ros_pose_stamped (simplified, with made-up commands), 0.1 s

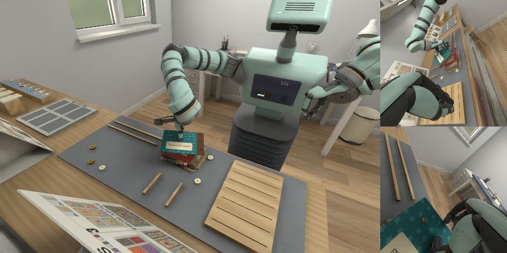R 519 -252 917, 0 0 -100, -85 -53 0, 17, tips 14 19 91, 14 59 91, 5 38 53. L 384 127 1053, 0 0 -100, -54 84 0, 0, tips 12 -34 104, 18 -42 105, 4 -41 105. Base. Camera 979 37 1345, -72 -38 -58, -48 88 2
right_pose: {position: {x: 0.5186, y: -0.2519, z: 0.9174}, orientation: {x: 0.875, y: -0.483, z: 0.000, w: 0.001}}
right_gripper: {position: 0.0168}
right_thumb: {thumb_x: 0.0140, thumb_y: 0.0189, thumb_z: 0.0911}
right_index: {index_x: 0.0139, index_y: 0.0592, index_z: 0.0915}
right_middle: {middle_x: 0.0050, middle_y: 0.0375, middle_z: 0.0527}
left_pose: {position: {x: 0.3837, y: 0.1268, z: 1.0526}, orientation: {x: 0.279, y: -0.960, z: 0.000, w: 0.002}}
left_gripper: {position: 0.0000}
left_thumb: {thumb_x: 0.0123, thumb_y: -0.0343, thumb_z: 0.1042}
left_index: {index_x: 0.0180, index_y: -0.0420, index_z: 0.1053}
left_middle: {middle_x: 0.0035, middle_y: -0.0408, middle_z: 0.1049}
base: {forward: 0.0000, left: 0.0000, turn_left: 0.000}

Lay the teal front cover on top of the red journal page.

right_pose: {position: {x: 0.5093, y: -0.2485, z: 0.9170}, orientation: {x: 0.840, y: -0.543, z: 0.000, w: 0.001}}
right_gripper: {position: 0.0018}
right_thumb: {thumb_x: 0.0143, thumb_y: 0.0299, thumb_z: 0.0871}
right_index: {index_x: 0.0152, index_y: 0.0492, index_z: 0.0875}
right_middle: {middle_x: 0.0050, middle_y: 0.0376, middle_z: 0.0534}
left_pose: {position: {x: 0.3836, y: 0.1266, z: 1.0526}, orientation: {x: 0.279, y: -0.960, z: 0.000, w: 0.002}}
left_thumb: {thumb_x: 0.0133, thumb_y: -0.0382, thumb_z: 0.1030}
left_index: {index_x: 0.0180, index_y: -0.0394, index_z: 0.1043}
left_middle: {middle_x: 0.0036, middle_y: -0.0401, middle_z: 0.1045}
